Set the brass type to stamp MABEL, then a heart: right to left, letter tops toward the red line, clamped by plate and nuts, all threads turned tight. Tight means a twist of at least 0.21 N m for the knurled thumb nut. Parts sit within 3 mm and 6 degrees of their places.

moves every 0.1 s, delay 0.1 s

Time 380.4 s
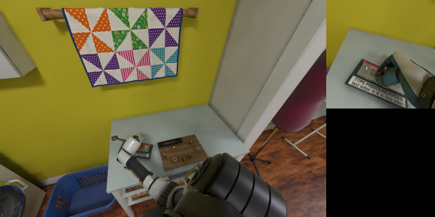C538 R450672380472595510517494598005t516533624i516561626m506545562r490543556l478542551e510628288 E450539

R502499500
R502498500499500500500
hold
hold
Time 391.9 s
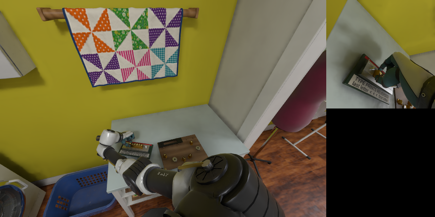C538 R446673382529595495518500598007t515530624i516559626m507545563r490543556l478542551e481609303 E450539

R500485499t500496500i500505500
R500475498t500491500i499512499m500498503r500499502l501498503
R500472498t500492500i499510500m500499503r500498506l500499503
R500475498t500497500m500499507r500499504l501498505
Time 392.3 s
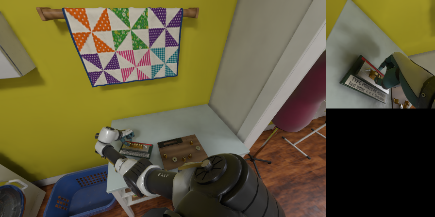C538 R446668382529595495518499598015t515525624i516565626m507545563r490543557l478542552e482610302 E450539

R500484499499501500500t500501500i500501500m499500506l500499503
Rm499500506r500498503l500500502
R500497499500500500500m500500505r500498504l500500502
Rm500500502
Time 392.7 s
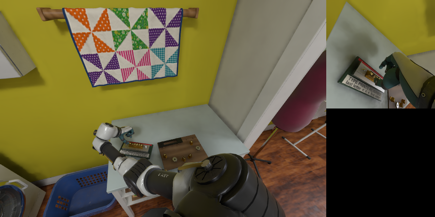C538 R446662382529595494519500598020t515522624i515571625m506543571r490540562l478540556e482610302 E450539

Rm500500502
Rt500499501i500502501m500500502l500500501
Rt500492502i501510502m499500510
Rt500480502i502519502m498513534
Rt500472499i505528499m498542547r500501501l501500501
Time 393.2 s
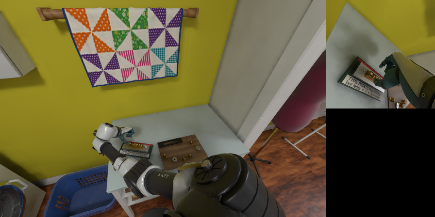C538 R446661382529595494519500598023t515520625i515574626m506543576r490539565l478540558e482610301 E450539

Rt500473497i507524497m500555540
Ri506515497m502548518
Ri504506498m502527502l500499501
Rm501512499
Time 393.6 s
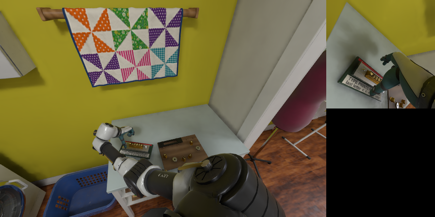C538 R446661382529595494519500598096t515489623i523605625m506598626r490540566l479540559e482610301 E450539

hold
hold
R511499500500498501500t500508501i500494501m500495500
R524500501501496503500t500517502i500484502m500488500
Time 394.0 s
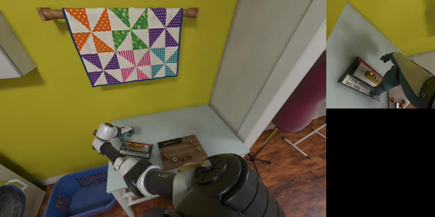C538 R446661382529596494519500598096t515488623i524606624m506606625r490540566l478539560e482610301 E450539

R539501503501493505500i500485501m500488500
R546500503501492506500t500512500i500488500m500488500
R552501504500491506500t500504500i500492500m500488500
R552501504500490506500t500504500i500499500m500497500l501500499
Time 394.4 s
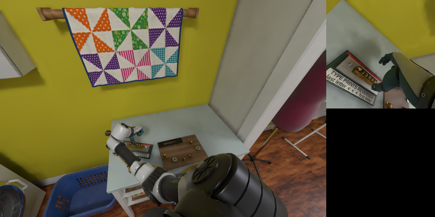C538 R462662384522597498509500600069t515506625i524588625m506591625r490540566l478539560e497620298 E450539

R553501505500490506500t500504500i500497500m500497500l501500500
R554501505500490506500t500503500i500499500
R553501505500491507500t500506500i500497500m500496500r500500498l500501499
R553500504500491507500t500501500i500499500m500499500r501500500l500501500
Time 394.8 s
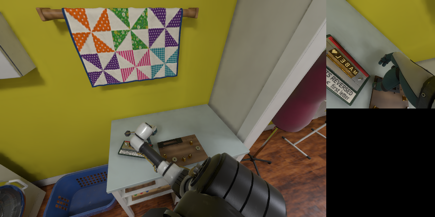C538 R484664386514599501494500600062t515509625i524585626m506586625r490540566l479539560e524626298 E450539

R553500504500490507500t500505500i500497500m500497500r500500499l500500499
R552501505499490506500t500498500i500499500m500499500r500500501l500500501
R549504505498491506500i500500499
R543507504498492505500i500501500
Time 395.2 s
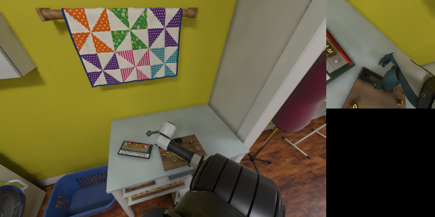C538 R505665388505600501481500598057t515512625i524583626m506584625r490540565l479539559e559617303 E450539

R528512502499495504500
R512515501
R501511500
R499504499
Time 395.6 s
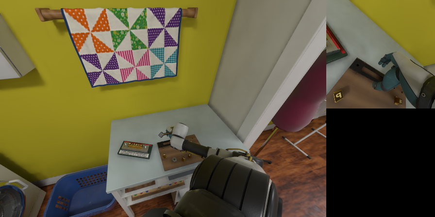C538 R514670389499600500475500597059t515510625i524584626m506584625r490540566l478540560e574605306 E450539

hold
hold
hold
hold
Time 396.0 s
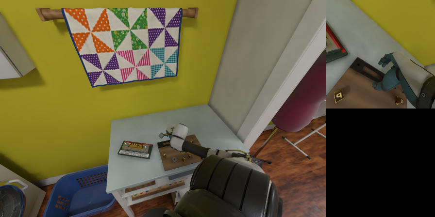C538 R515671389500600500475500597059t515510625i524584626m506584625r490540566l478540560e574606306 E450539

R498506501t500504500i500496500m500495500
R498514501500499499500
R498516500i500495500m500495500
R499514500t500504500i500495500m500495500
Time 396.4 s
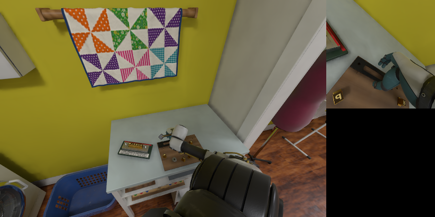C538 R514675389500600500474500597053t515513625i524580626m506580626r490540566l478540560e571608305 E450539

R499509500t500504500i500495500m500495500
R499505499t500504500i500494500m500495500
R499501499t500504500i500494500m500495500
Rt500505500i500494500m500495500
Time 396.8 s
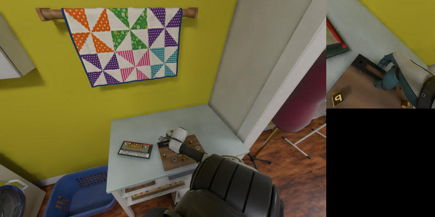C538 R514679389500600500474500597044t515516625i524575626m506574626r490540566l478540560e568612303 E450539

Rt500505500i500497500m500494500
Rt500506499i500497499m500498499l500500499
Rt501516496i499493498m500494497r500500498l500500498
Rt502526493i499488497m500490496r500500497l501500497
R499499500t502527493i498487497m500488496
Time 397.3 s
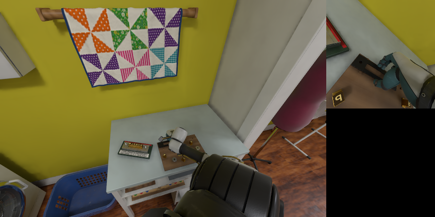C538 R514679389500600500474500597038t515519624i524571625m506572625r490540565l478540559e568612303 E450539

R499497500i498486497m500487496r500500497l501501497
R499489500r500500497
R497480499l500500498
R490471498500502500500t502527493r500500497l500500498
R481469496500504500500
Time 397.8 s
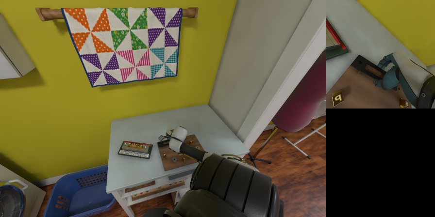C538 R514675389500600500474500597037t515519624i523571625m507571625r490540561l479540555e570610304 E450539

R469474495500506500500r500501497l500501498
R460484493500508500500
R455491492500509500500l500501498
R455494492500509500500r499501498
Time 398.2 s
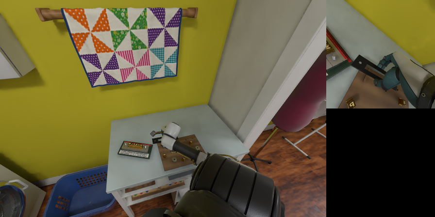C538 R505667388500600500480500598037t515519624i523571625m507571625r490541558l479541553e562615303 E450539

R455496492500509500500
R456496492500509500500
R456496492500509500500t503527493i499487497r500502499l500500499
R456495492500509500500
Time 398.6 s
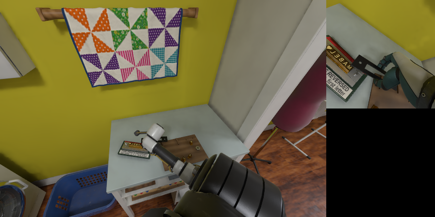C538 R485665385500600500495500600037t515519624i523571625m507571625r490542556l478542551e538625298 E450539

R455495492500509500500
R456495492500509500500
R458497492500508500500
R462499492500507500500
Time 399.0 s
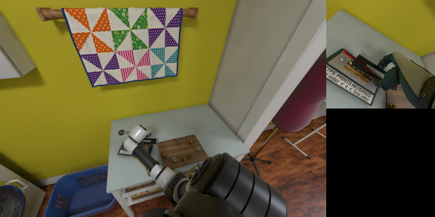C538 R467664382500600500508500600037t515519624i524571626m507571625r490543555l478542551e515627295 E450539

R474505494500505500500
R488509497501503500500
R497507498
hold
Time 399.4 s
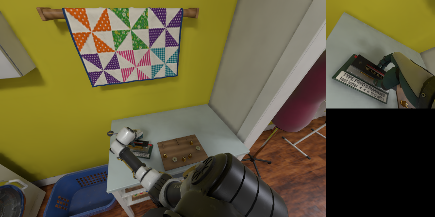C538 R456666380500600499515501599037t515519624i524571626m507571625r490543555l478542551e503624293 E450539

hold
hold
hold
R500498499
R501499499500501500500
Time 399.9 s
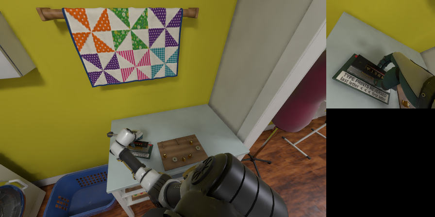C538 R456667380500600500516500599037t515519624i524571626m507571625r490543555l478542551e503624293 E450539

R502499498
R501500498500501500500
R500502499
R500503499
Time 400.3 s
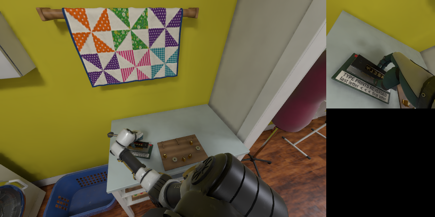C538 R456669380500600500517500599037t515519624i524571626m507571625r490543555l478542551e503624293 E450539

R500503499
R500504498
R500504499
R500504499
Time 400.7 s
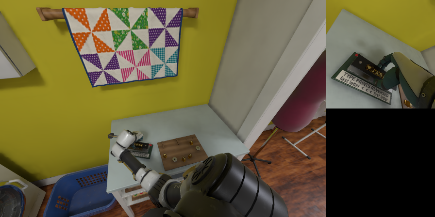C538 R456671380500600500517500599037t515519624i524571626m507571625r490543555l478542551e503624293 E450539

R500503499
R500503498
R500503498
hold
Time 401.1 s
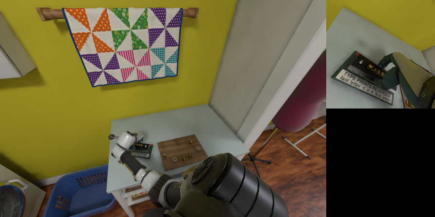C538 R456674380500600500517500599037t515520624i524571626m507571625r490543555l478542551e503624293 E450539

R500497499
hold
hold
hold
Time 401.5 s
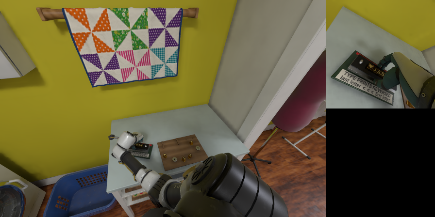C538 R456674380500600500517500599037t515519624i524571626m507571625r490543555l478542551e503624293 E450539

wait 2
R500498499t502524494i499488497m499489497
Rt501511498i500495499m499495499
Rt500499500i500501500m500501500
Rt500497500i500503500m501503500
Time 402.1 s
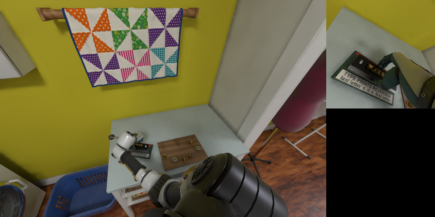C538 R456674380500600500517500599038t515519624i524571626m506571626r490543555l478542551e503624293 E450539

Rt500496500i500505500m501505500
Rt500492500i500510500m500509500r500499502l500499501
Rt500495500i500508500r500498506l501498505
Rr500498504l501499504
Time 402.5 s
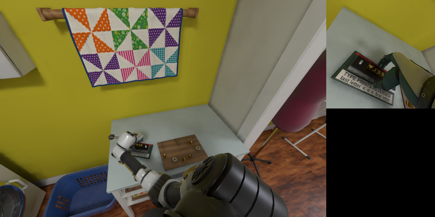C538 R456673380500600500517500599047t515514625i524577626m507577626r490543556l478541551e503624293 E450539

Rr500497504l500500505
Rt500501500r500498504l500499504
Rl501499504
R500490498
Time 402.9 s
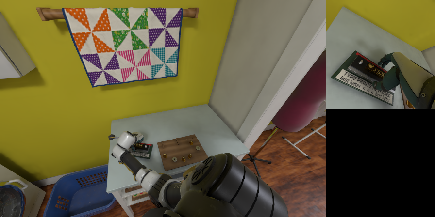C538 R456674380500600500517500599055t515512624i524581626m507581626r490539563l478539557e503624293 E450539

R500478498r500500502
R500471499l500500501
R500472499r500501501
R500479499r500501501
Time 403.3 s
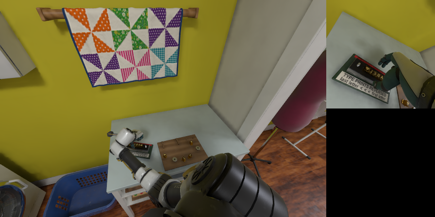C538 R456666380500600500517500598054t515512625i524582626m507581626r490539565l479539559e503624293 E450539

hold
hold
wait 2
Rt500496501i499505501m499493497
Rt500488501i496513501m498475484
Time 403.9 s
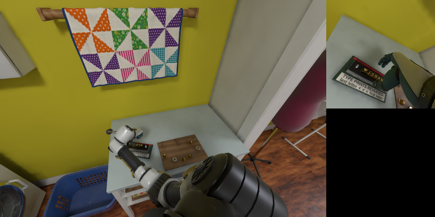C538 R456662380500600500517500599054t515512625i524582626m507581626r490540566l479539560e502624294 E450539

Rt500481499i495519499m499465465
Rt500480498i494518497m501472457
Ri495511497m501487467
hold
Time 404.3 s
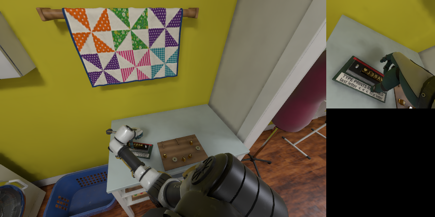C538 R456662380500600500517500599064t515495624i519600625m505546592r490540566l479539560e502624294 E450539

Rm500499494
Ri499501500m500500497
hold
hold
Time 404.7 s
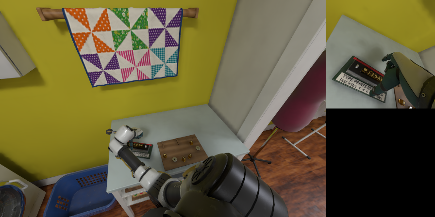C538 R456662380500600500517500599072t515488623i516605624m506543575r490540566l479539560e502624294 E450539

R511498495500503501500t500516502i500488502
R522499491500507503500
R535500487501511505500t500514501i500487501
R543501484502513505500t500509500i500489500
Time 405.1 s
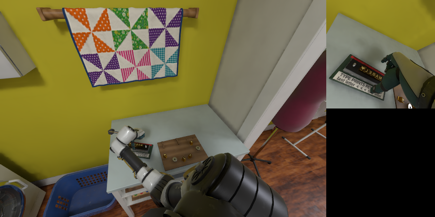C538 R460662379498600500522501598056t515500625i515596626m506544574r490540566l479539560e506626292 E450539

R548501482502514506500t500509500i500489500
R549501481502515506500t500511500i500489500
R549501481503516506500t500501500i500498500
R549502481503516505500t500509499i500490499m500500498r500500499l500500498
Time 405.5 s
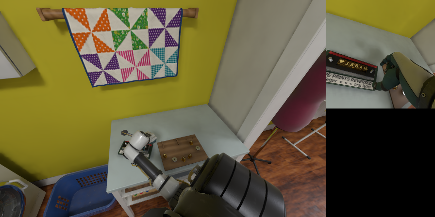C538 R478663372490599504540500592037t515511625i515583626m506544574r490540566l479539560e524630286 E450539

R549502481503516505500t500501500i500496500m501500500r500500501l501500500
R549502481503516505500t500502500m500500501
R549502481504515505500t500504500i500495500m500500501r500500501l500500501
R548502481504515504500t500501500i499500500
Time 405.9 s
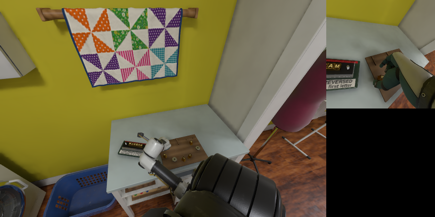C538 R499664365484598512560500580030t515515625i515577625m506544574r490540566l479539559e545629280 E450539

R545504482504515504500i500501500
R539508485504513503500
R525513490502508502500
R510516496501504501500
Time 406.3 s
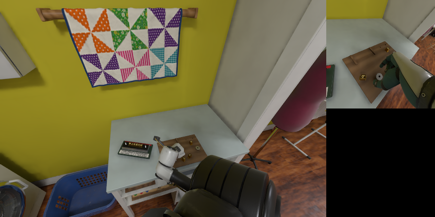C538 R517667358481596521575500566029t515517625i515577625m506544574r490540566l478539560e565622275 E450539

R501511499
hold
hold
hold
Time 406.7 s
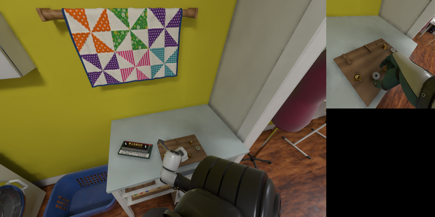C538 R520671357481595523577500563029t515517625i515577625m506544574r490540566l478539560e567621273 E450539

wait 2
R498499500
hold
R498500501
hold
